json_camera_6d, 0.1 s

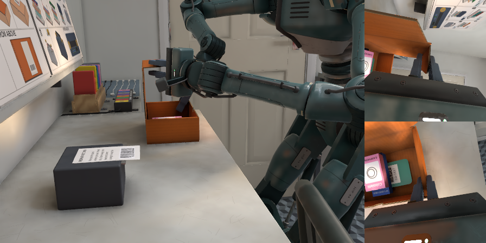R -7 -45 1159, -47 86 18, -11 -26 96, 9. L -71 -137 948, -67 -21 71, 3 -97 -25, 16. Base. Camera 302, -3 -97 -26
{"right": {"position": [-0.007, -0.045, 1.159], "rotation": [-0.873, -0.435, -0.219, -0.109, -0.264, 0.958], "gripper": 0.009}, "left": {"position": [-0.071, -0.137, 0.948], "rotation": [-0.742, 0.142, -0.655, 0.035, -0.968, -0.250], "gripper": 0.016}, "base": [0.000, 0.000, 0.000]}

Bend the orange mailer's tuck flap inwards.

{"right": {"position": [-0.007, -0.045, 1.159], "rotation": [-0.873, -0.433, -0.224, -0.117, -0.262, 0.958], "gripper": 0.000}, "left": {"position": [-0.068, -0.141, 0.947], "rotation": [-0.735, 0.280, -0.618, -0.140, -0.954, -0.266], "gripper": 0.030}, "base": [0.000, 0.000, 0.000]}
